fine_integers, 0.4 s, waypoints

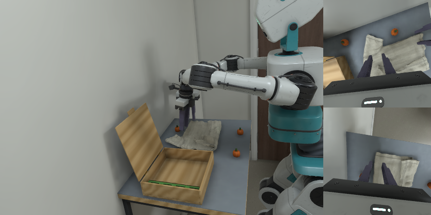R 566 -134 53, 1 1 -100, -100 -6 -1, 36. L 533 57 91, 17 -2 -99, -12 -99 0, 36. Base. Camera 120 1075 609, 43 -83 -34, -90 -41 -14
56599,-13363,5256,-22763,21513,1,3611,53288,5745,9125,31135,-1829,2675,3627,0,0,0

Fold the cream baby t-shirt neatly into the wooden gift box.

56603,-13368,5252,-22764,21515,5,3611,57280,5819,8651,30345,-5228,3461,3327,-7,6,-1
